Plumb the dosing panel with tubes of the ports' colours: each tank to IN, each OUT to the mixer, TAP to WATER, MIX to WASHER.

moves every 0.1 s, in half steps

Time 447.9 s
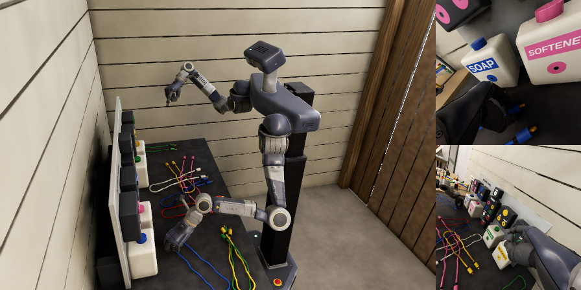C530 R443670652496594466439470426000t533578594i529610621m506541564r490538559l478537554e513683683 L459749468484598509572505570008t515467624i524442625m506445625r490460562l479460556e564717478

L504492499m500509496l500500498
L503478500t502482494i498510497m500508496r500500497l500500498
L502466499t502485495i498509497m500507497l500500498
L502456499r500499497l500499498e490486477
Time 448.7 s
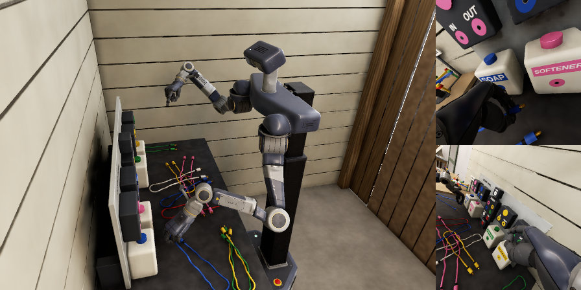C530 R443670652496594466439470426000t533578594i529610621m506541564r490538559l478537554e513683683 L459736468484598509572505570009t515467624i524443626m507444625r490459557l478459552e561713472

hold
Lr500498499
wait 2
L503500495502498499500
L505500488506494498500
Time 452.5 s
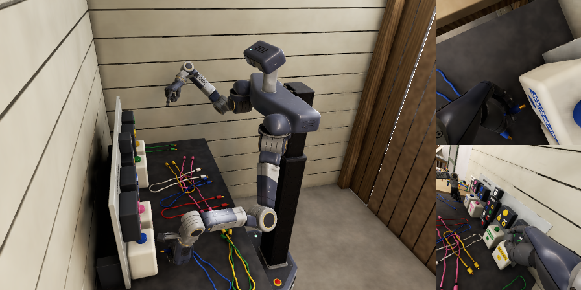C530 R443670652496594466439470426000t533578594i529610621m506541564r490538559l478537554e513683683 L459739454454558567486421559009t515467624i524443626m507444625r490457556l478458551e547710470

L488496495500502494500
L484496493502502493500
L482498494502502493500
L486498496
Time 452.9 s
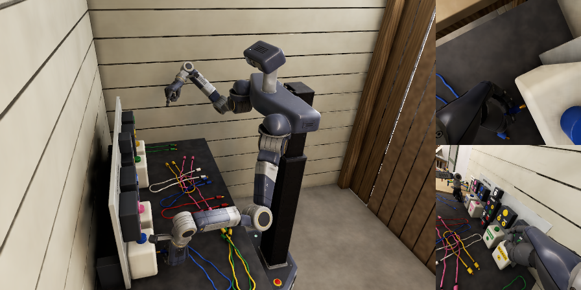C530 R443670652496594466439470426000t533578594i529610621m506541564r490538559l478537554e513683683 L456739453458560568483421559009t515467624i524443626m507444625r490457556l478458551e542706467

L489496496500502494500
L490494495502506487500
L490492495504508483500
L490492495504506486500t502482494i498510497m499508496
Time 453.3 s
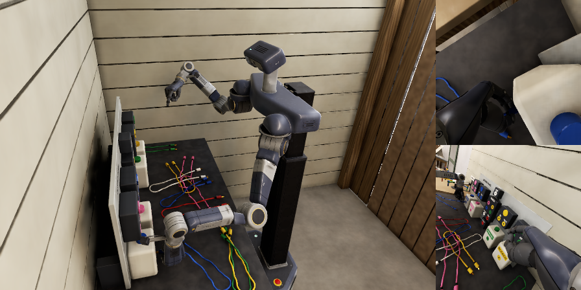C530 R443670652496594466439470426000t533578594i529610621m506541564r490538559l478537554e513683683 L454738452467562571477422558009t514467624i524443626m507444625r490457556l478458551e536701464

L492492497503504492500t503480493i498511496m499509495
Lt504478492i498512496m499510495
hold
hold
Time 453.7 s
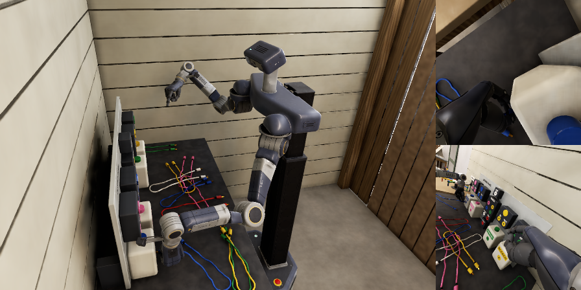C530 R443670652496594466439470426000t533578594i529610621m506541564r490538559l478537554e513683683 L454737451470562572476422557008t514467624i524443626m507444625r490457556l478458551e533698463

L489494499498500501500t504478492
L483490499
L475486498
L472484498
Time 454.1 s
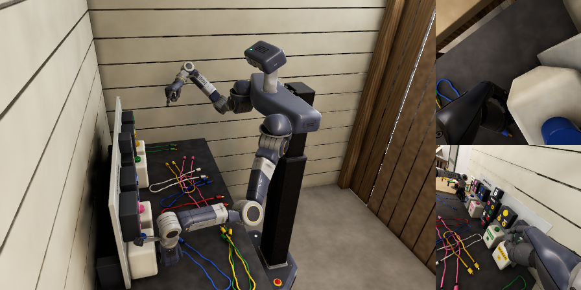C530 R443670652496594466439470426000t533578594i529610621m506541564r490538559l478537554e513683683 L452737451471563572474422557008t513466624i525443626m506444625r490457556l478458551e531696463

L466482497
L465482499
L469486500
L489498509t502497499i498505498m499510496
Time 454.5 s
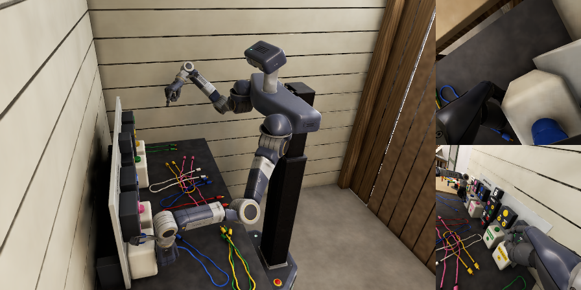C530 R443670652496594466439470426000t533578594i529610621m506541564r490538559l478537554e513683683 L449735449470563572475422558000t514453620i523448624m507444625r490457556l478458551e528694462

L502504511t502502502i499502499m499507498r500500501
L513512512t501505503i500500499m500505499r500501502l500500501
L519516516t501506502i500499500m500503499r500500503
L517510514t501508502i501495500m500498499r500500504l501502505
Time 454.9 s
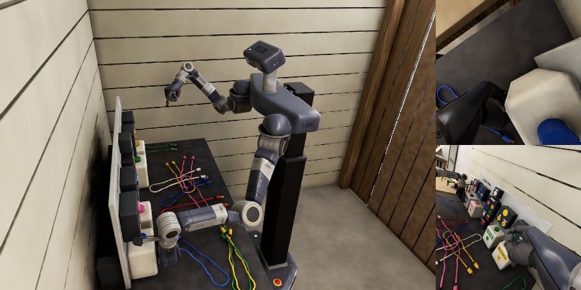C530 R442670652496594466439471426000t533578594i529610621m506541564r490538559l478537554e513683683 L451736450469563572476422558000t515459623i523447624m507445625r490457558l478458552e531697463

L512508514t500512502i501489501m500492500r500502507l501502507
Lt499511502i501489501m500491500r500502506
Lt499511502i500492501l500501504
Lt499505500i500497500r500500502
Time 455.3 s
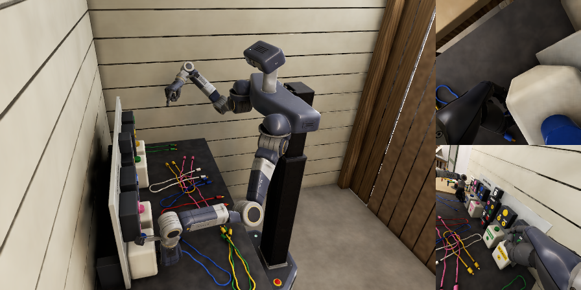C530 R443670652496594466439470426000t533578594i529610621m506541564r490538559l478537554e513683683 L452737452470562572476422558020t515471625i524436625m507436625r490459565l479461559e532698463

Lt500501500
Lt500499500
L506498498r500501501
L510496497500498503500t500499500
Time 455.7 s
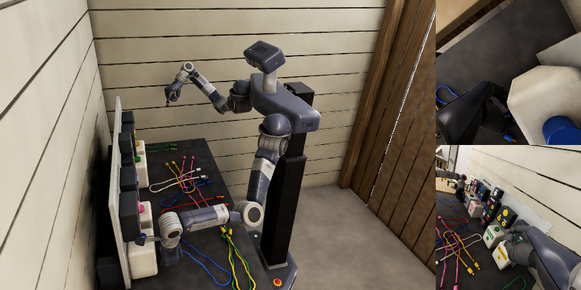C530 R443670652496594466439470426000t533578594i529610621m506541564r490538559l478537554e513683683 L453737451469562572476422558021t515471625i524435625m507435625r490460566l478461560e532698463

L523490493497494508500e533516498
L536486490493492514500e552528503
L538484492495492515500
L530486492496494511500
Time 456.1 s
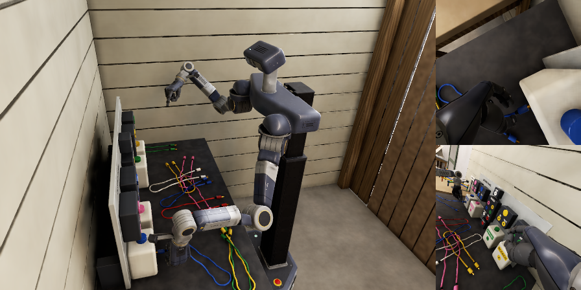C530 R443670652496594466439470426000t533578594i529610621m506541564r490538559l478537554e513683683 L459734449459562567480422559020t515471625i524435625m507435625r490460566l479461560e541703464

L517492496498498507500
hold
hold
hold
